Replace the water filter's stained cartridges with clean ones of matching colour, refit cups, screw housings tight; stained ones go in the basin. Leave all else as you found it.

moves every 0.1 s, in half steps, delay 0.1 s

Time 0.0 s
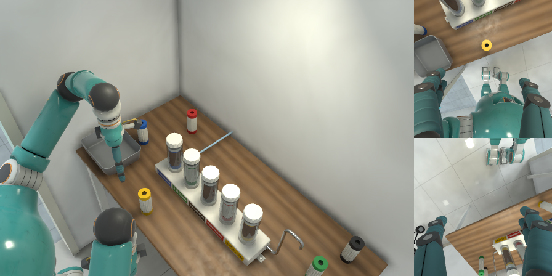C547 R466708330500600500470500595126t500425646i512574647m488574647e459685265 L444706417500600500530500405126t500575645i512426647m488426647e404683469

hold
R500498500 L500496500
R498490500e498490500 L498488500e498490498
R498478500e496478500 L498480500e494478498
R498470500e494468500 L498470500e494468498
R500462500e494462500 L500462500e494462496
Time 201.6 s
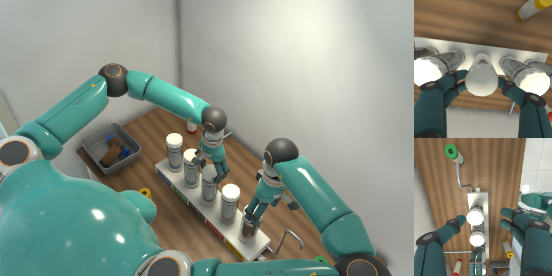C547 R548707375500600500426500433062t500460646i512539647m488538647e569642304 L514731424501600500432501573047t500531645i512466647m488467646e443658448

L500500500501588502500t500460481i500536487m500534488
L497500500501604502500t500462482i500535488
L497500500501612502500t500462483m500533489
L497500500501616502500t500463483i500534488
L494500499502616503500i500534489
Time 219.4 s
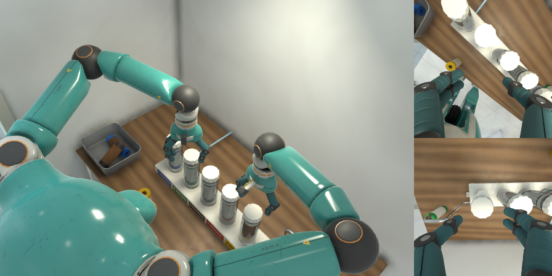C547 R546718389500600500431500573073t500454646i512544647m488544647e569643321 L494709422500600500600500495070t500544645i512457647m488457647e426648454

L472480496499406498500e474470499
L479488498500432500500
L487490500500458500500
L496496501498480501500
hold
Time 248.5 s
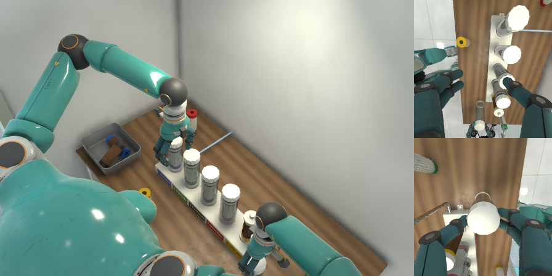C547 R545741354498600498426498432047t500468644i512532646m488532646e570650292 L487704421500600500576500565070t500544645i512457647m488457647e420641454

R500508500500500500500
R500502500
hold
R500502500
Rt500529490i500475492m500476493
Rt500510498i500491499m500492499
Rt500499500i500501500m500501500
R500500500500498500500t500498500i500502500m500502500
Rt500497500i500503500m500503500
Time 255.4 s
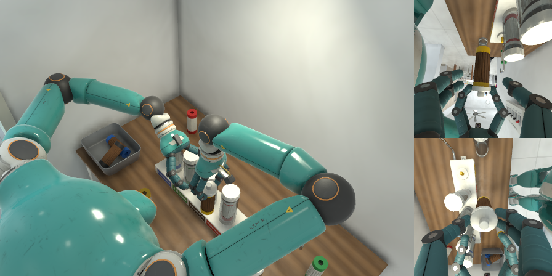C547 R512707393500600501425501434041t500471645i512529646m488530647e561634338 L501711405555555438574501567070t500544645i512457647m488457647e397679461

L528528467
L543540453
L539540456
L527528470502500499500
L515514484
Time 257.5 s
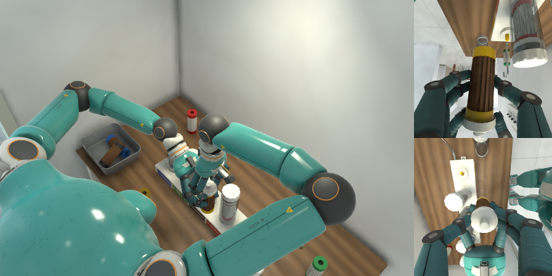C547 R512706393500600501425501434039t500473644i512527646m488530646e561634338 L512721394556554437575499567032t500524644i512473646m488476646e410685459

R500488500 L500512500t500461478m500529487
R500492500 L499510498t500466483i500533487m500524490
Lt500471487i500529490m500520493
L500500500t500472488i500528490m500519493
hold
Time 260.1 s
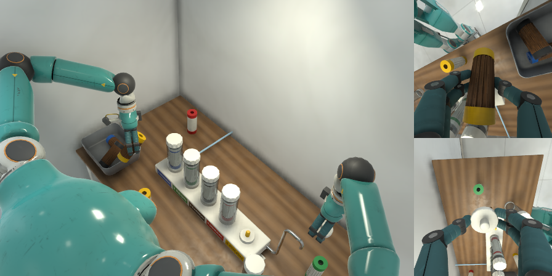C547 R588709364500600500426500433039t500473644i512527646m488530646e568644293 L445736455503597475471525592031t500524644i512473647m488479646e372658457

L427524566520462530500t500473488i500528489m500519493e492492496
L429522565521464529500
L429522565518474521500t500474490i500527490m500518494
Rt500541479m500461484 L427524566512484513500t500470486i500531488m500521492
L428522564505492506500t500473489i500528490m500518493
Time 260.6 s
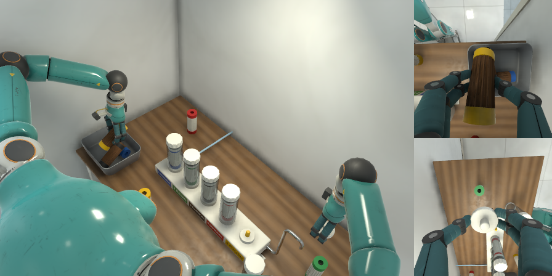C547 R589709364500600500426500433039t500473644i512527646m488530646e568644293 L425743474483598490439498579031t500524644i512473646m488478646e369657456

L437518556501498502500i500527490
L455514541t500474489
L475508523
R502500499 L488504511
hold
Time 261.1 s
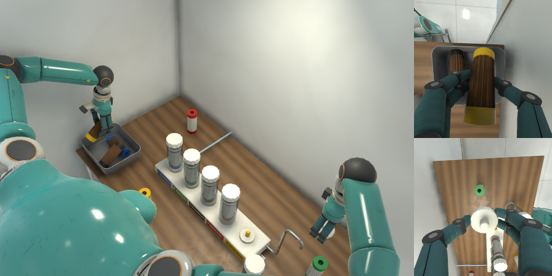C547 R588709364500600500426500433039t500473644i512527646m488530646e568644293 L410748487481598491436494577031t500524644i512473647m488478646e364659454

hold
hold
L499512498502500499500
L497532500505500496500
L497558500507500492500
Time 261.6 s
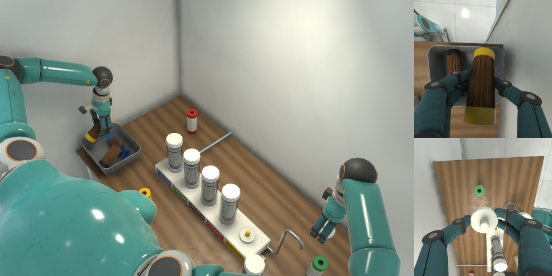C547 R589709364500600500426500433039t500473644i512527646m488530646e568644293 L409750487481598492436494577031t500524644i512473647m488478646e364660454

L499574498507500490500
L499564498507500492500e501518502
L499542498505500494500e501508502
L500518500
hold
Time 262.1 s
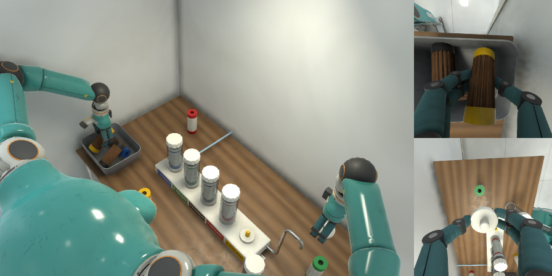C547 R589709364500600499426500433039t500473644i512527646m488530646e568644293 L409765487488599498436494577031t500524644i512473647m488479646e364664454

hold
hold
L500500500
L500504500
L500506500
L500508500
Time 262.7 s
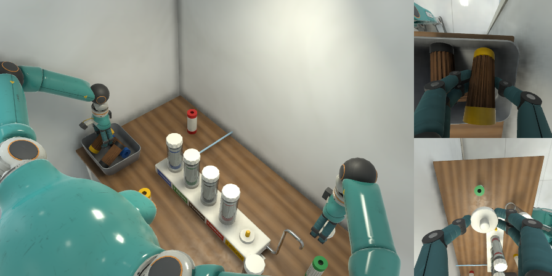C547 R589709364500600500426500433039t500473644i512527646m488530646e568645293 L409766487488599498436494577031t500524644i512473647m488479646e364665454

L500510500
L500510500
L500508500
L500508500
L500510500
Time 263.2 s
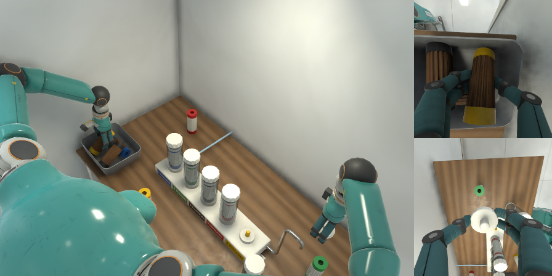C547 R589709364500600500426500433039t500473644i512527646m488530646e568645293 L409768487488599498436494576031t500524644i512473647m488479646e365666455

L500510500
L500510500
L498512501t500470487i500530488m500521492
L497512500t500466484i500533486m500524490
Lt500463481i500535484m500527488
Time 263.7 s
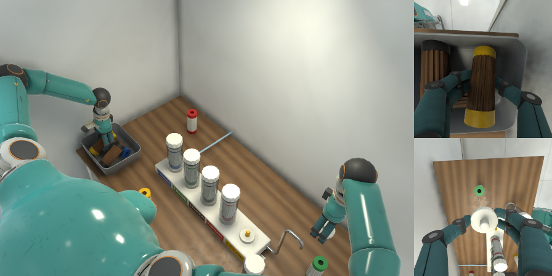C547 R589709364500600500426500433039t500473644i512527646m488530646e568645293 L409770487488599498436494577031t500524644i512474646m488478646e366668455

L499504498
Lt500464481m500526489
Li500534485
Lt500472488i500526491m500519493
Lt500490497i500509498m500507498
L500500500500498500500t500501500i500499500m500499500
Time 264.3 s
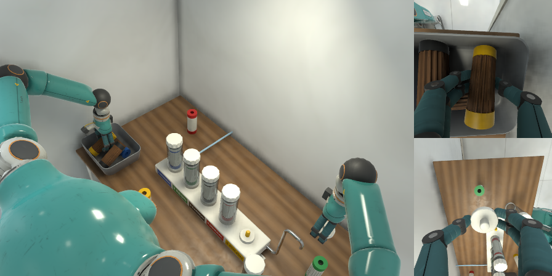C547 R589709364500600500426500433039t500473644i512527646m488530646e568645293 L409771487488599498436494577030t500524644i512474646m488479646e366668455

Lt500502500i500498500m500498500
Lt500503500i500497500m500497500
L500498500502498499500t500503500i500497500m500497500
L500496500t500509501i500492501m500488500
L500486500i500494501m500490500
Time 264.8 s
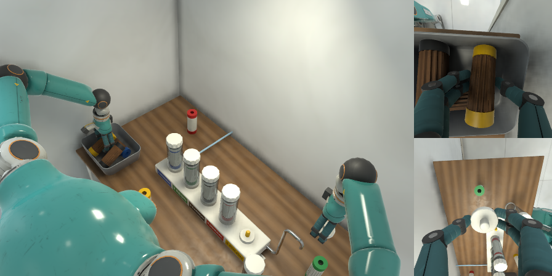C547 R589709364500600500426500433039t500473644i512527646m488530646e568645293 L409771487488599498435494575039t500528645i512470646m488475646e366668455

L500472500
L502450499i500499500
L505434494500502500500
L513436480497512500500m500499500
L524450465496526498500
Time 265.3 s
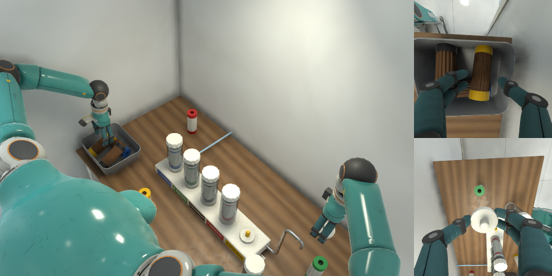C547 R589709364500600500426500433039t500473644i512527646m488530646e568645293 L410759486488599498436494577053t500536645i512465647m488466646e362663453

L538466450495536496500
L547478436495542496500
L556482424496548495500
Ri500465485m500461483 L561480420496552495500e518490507
L561480418496554495500e526492511
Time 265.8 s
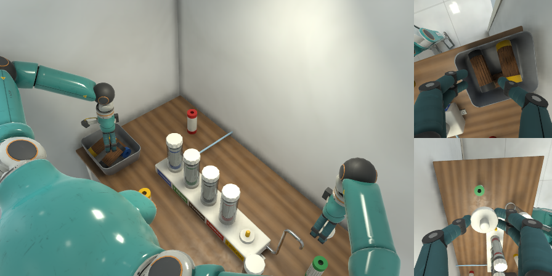C547 R589709364500600499426500433039t500473644i512527646m488530646e568645293 L422751470491600499470498595053t500536645i512465647m488465646e361659452

L560482416496554495500e532496513
L560484416495554496500
L561480418496552495500
L561482418496552495500
L561482418498554497500
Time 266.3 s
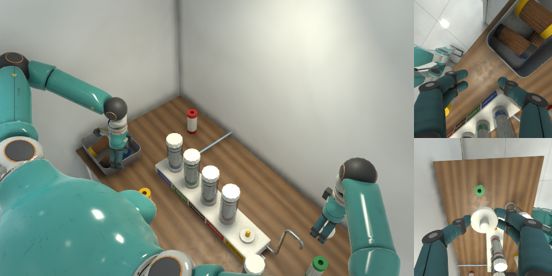C547 R589709364500600500426500433039t500473644i512527646m488530646e568644293 L439745446495600500521501598053t500536645i512465647m488465646e371658456

L561480418499554496500
L559480419499552496500e581498515
L556482424498548497500e583496511
L550486430498544497500e579500506
L538490450500532497500
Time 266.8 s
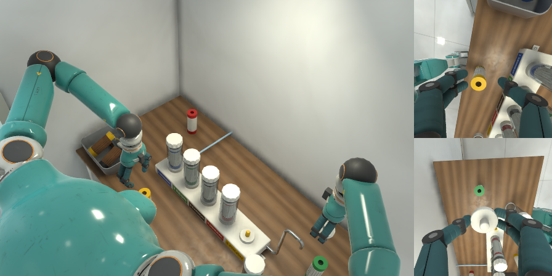C547 R589709364500600499426500433039t500473644i512527646m488530646e568644293 L455740424499600500565501576053t500536645i512465647m488465646e392659461

L523492471500520497500
L509496486499510498500
hold
hold
hold
L501510502t500502500i500498500m500498500
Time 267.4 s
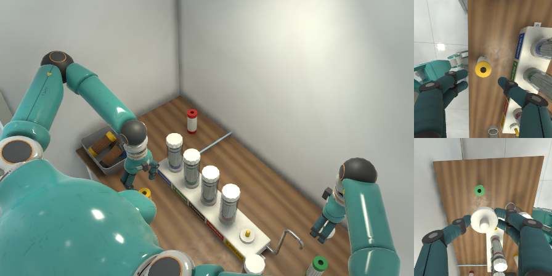C547 R589709364500600500426500433039t500473644i512527646m488530646e568644293 L459739418500600500574500567053t500536645i512465647m488465646e401659461

L501522502
L501540502
L504552502
L502552503
L502544503
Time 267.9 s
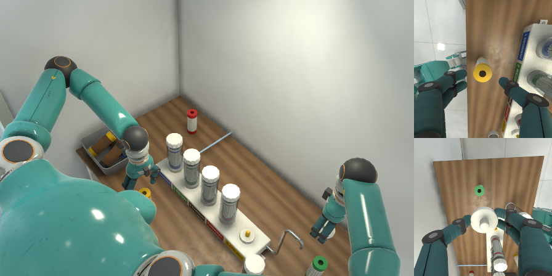C547 R589709364500600500426500433039t500473644i512527646m488530646e568644293 L460747419500600500574500567056t500537645i512464647m488464646e402665462

L501532502500500500500
L500522500
L500510500
hold
L500500500
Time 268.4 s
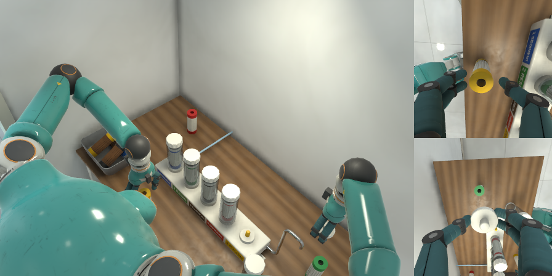C547 R589709364500600500426500433039t500473644i512527646m488530646e568644293 L460755419500600500574500567057t500537645i512464647m488464646e403670462

hold
Lt500496500i500504500m500504500
Lt500488500i500512500m500512500
Rt500540480 Lt500488500i500512500
Lt500489500i500512500m500512500
Lt500489497i500509498m500508498
Lt500474489i500520493m500520493
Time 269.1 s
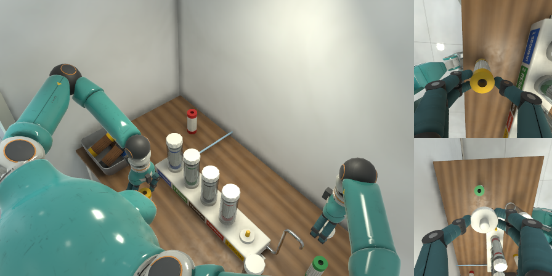C547 R589709364500600500426500433039t500473644i512527646m488529646e568644293 L460755419500600500574500567035t500527646i512474647m488474647e403671462

L500498500t500461478i500530486m500530487
L502488499t500463480i500529487m500529488
L506474495t500464481i500530488m500530488e507476500
L520462487t500465482
L538456477
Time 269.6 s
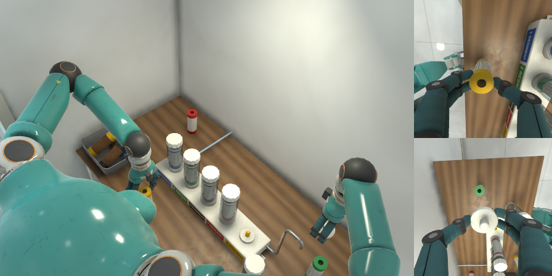C547 R589709364500600500426500433039t500473644i512527646m488529646e568644293 L461751418500600500574500567032t500524644i512475646m488475646e404668462

L558462464500500503500
L573472454
L584476448
L585476447t500466483i500529488e596492469
L588476447e593490461
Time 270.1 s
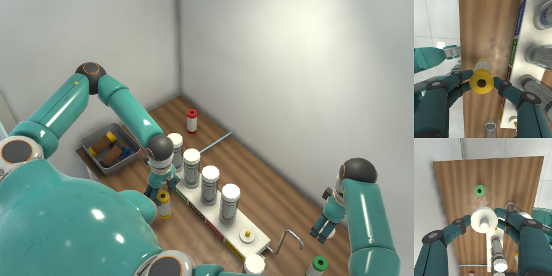C547 R589709364500600499426500433039t500473644i512527646m488529646e568644293 L479742407499600499574501567032t500524644i512475646m488475646e424665457

L589476449e588492455
L591474448e582492449
L590476451497500500500e578496447
L590478453
L594478455
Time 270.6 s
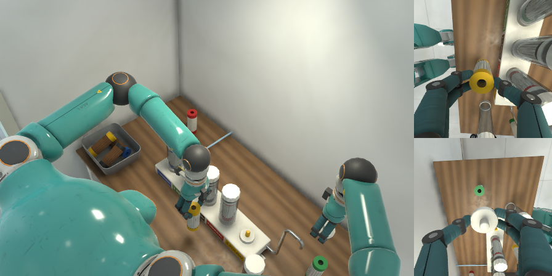C547 R589709364500600499426500433039t500473644i512527646m488529646e568644293 L504735392498600498574503567032t500524644i512475646m488475646e448663444

L595476460
L595478464
L593480471500500500500
L585482480
L562486489
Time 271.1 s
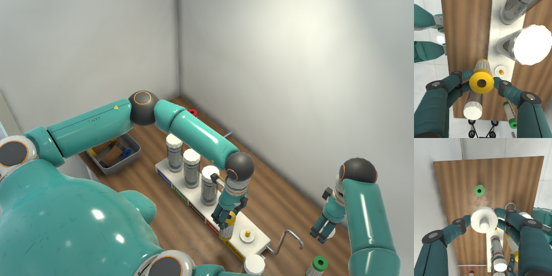C547 R589709364500600499426500433039t500473644i512527646m488529646e568645293 L529730382497600498574504567032t500524644i512475646m488475646e466663425

L539490496
L517496500
L506498501
hold
hold
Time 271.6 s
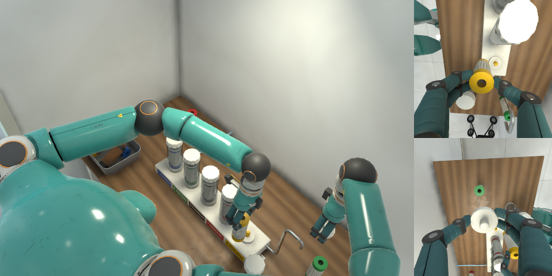C547 R589709364500600499426500433039t500473644i512527646m488529646e568645293 L536728381497600498574503567032t500524644i512475646m488475646e471663416

L509502508
L519506516
L532512523502500499500
L540516530503500498500
L532522523
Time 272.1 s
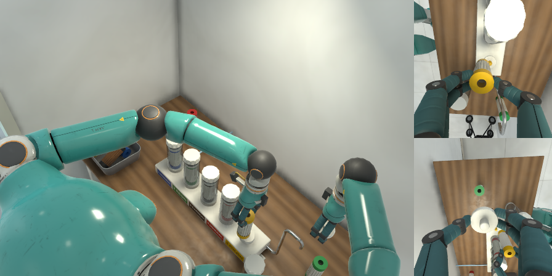C547 R589709364500600499426500433039t500473644i512527646m488529646e568645293 L542730385498600499574503567032t500524644i512475646m488475646e473664413

L520524513500500497500
L509522506
L504516505
L501514502
L500514500
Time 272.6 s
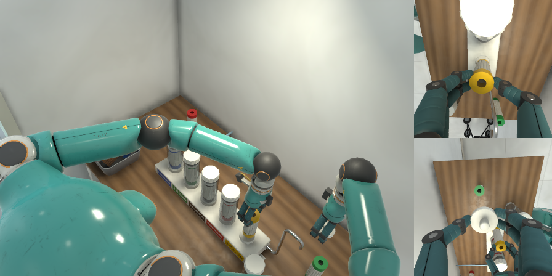C547 R589709364500600500426500433039t500473644i512527646m488529646e568645293 L546736388499600499574501567032t500524644i512475646m488475646e474668409

hold
hold
hold
L500506500
L500514500
L500518500
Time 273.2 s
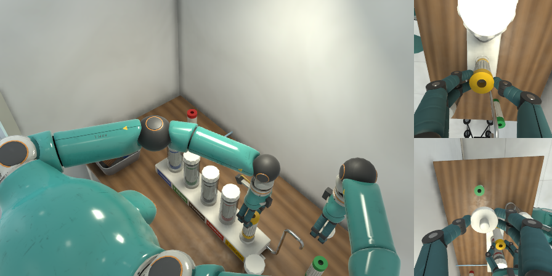C547 R589709364500600500426500433039t500473644i512527646m488529646e568645293 L546738388499600499574501567032t500524644i512475646m488475646e474669408

L500516500
L500514500
L501510502
hold
hold
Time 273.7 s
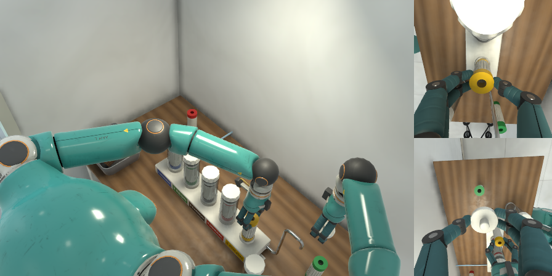C547 R589709364500600500426500433039t500473644i512527646m488529646e568645293 L545741388499600499574501567032t500524644i512475646m488475646e475672408

hold
hold
L500500500
hold
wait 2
L500500500
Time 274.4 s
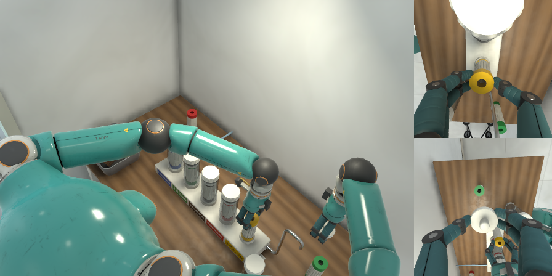C547 R589709364500600500426500433039t500473644i512527646m488529646e568645293 L545741388499600499574501567032t500524644i512475646m488475646e474672408

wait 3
L502502499t500475490i500522492m500522492
L502506499500498500500t500492498i500507499m500507499
Lt500501500i500499500m500499500
L502504499500498500500t500502500i500498500m500498500
L502504499t500503500i500497500m500497500
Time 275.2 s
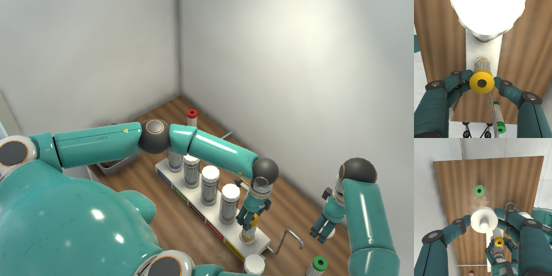C547 R589709364500600500426500433039t500473644i512527646m488529646e568645293 L545741388499600499574501568035t500526645i512474647m488473646e475672408

R498500501 L500500500t500504500i500495500m500496500
R490502503 L499486498t500514500i500486500m500487500
R476504508 L497470500t500516501i500484500m500486500
R454510515t500540481i500465484m500461482 L489452506i500488500m500488500
R434516522 L477438512
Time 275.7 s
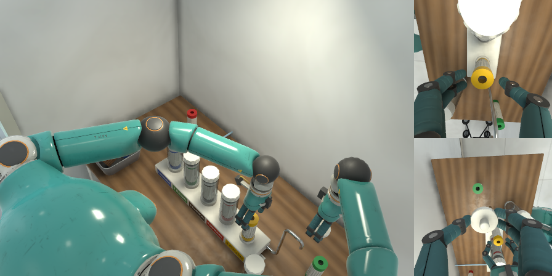C547 R585710365500600500426500433039t500473644i512527646m488529646e568645293 L545737388499600499573501568062t500540645i512460647m488461647e474670409

R420518527501500502500 L458436521
R413520530 L439444528
R408522531 L423452534
R408520531e505496544 L414458541
R408520531e504494549 L411466544
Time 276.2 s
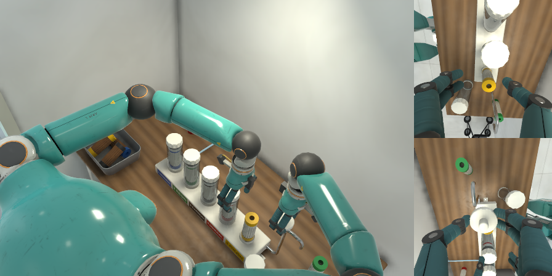C547 R562715373500600500426500433039t500472645i512526645m488528646e570645299 L530721396500600499573500568069t500544646i512457647m488457646e465659426

R410520529 L408470543
R417518529 L405472543
R426516525 L406472545501502502500
R447512516 L414472541
R467508509t500542480i500467486 L422474536
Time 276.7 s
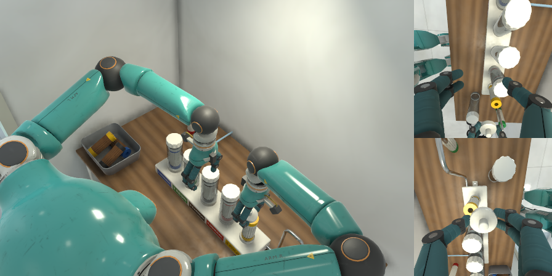C547 R539720380500600500426500433039t500472645i512526645m488528646e571645314 L505713408501600500574499567070t500544646i512457647m488457646e443652446

L443482524498500501500
R497500500 L465490516
L486496508
hold
hold
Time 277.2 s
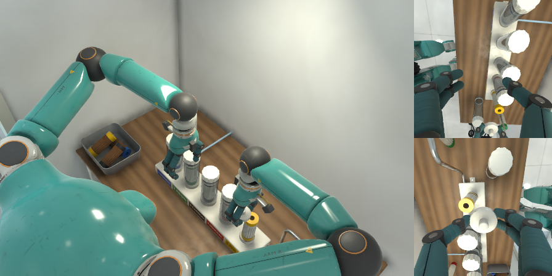C547 R537721381500600500426500433039t500472645i512526645m488528646e570645317 L494709413501600500574500567070t500544646i512457647m488457646e430649453

hold
R508510507505500496500
R518524514510500490500
R530544520517500480500
R536556525524500475500
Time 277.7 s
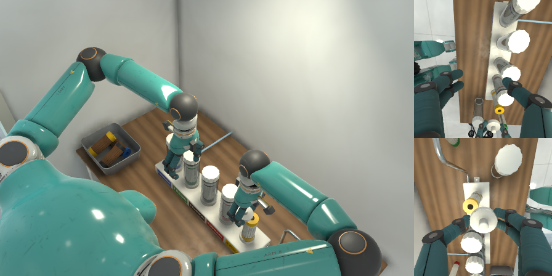C547 R540724383506600505426508433039t500472645i512526645m488528646e571646317 L494709413500600500574500567070t500544646i512457647m488457646e430649453

R525556521522500479500e504522509
R513548510514500485500
R505532504507500492500 L498500501
R503520500
R502508503 L500500500
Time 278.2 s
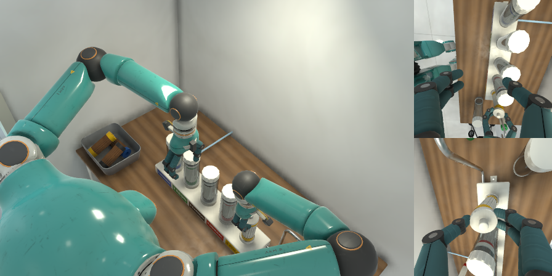C547 R545737387520596518429527435039t500472645i512526645m488528646e572652319 L494709413500600500574500567070t500544646i512457647m488457646e430649453

R505502506
R508500507497500502500
R508500507495500506500
R506502505491500512500
R505504504486500515500
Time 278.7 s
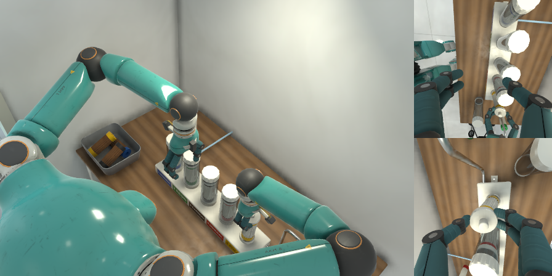C547 R546738389516597516428523435039t500472645i512526645m488528646e572653320 L494709413500600500574500567070t500544646i512457647m488457646e430649453

R502504503485500516500
R501504502485500516500
R501504502486500515500
R501504502488500514500
R499502498
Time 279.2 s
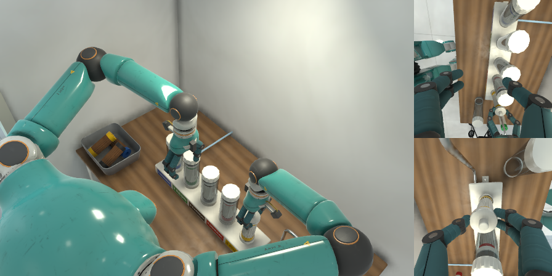C547 R547739389502600502426503433039t500472645i512526645m488528646e572654323 L494709413500600500574500567070t500544646i512457647m488457646e430649453

R498502497
R498504497498500501500
R499508498
hold
hold
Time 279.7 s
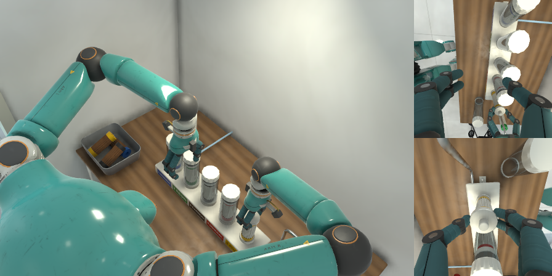C547 R546739389499600500426499433039t500472645i512526645m488528646e572655323 L494709413500600500574500567070t500544646i512457647m488457646e430649453

R500498500
R500490500500500500500
R500482500
R500478500e498482497
R500486500
hold
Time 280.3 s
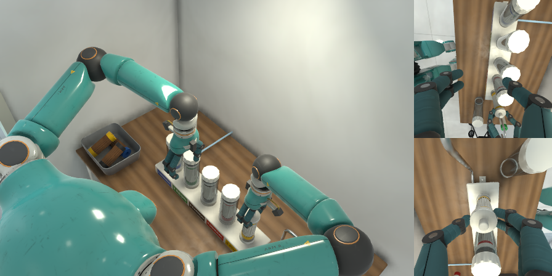C547 R546736389499600500426500433039t500472645i512526645m488528646e572653323 L494709413500600500574500567070t500544646i512457647m488457646e430650453

hold
hold
R500510500
R500522500
R500522500
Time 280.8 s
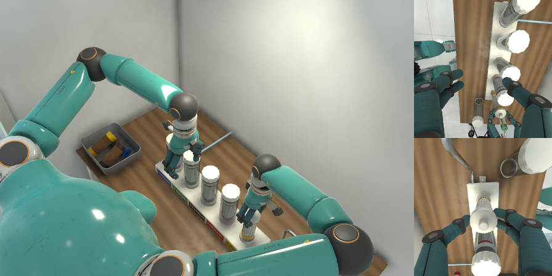C547 R546737389499600500426499433039t500472645i512526645m488528646e572652323 L494709413500600500574500567070t500544646i512457647m488457646e430650453

R500514500
R500508500
hold
hold
hold
Rt500533486i500475490m500471489
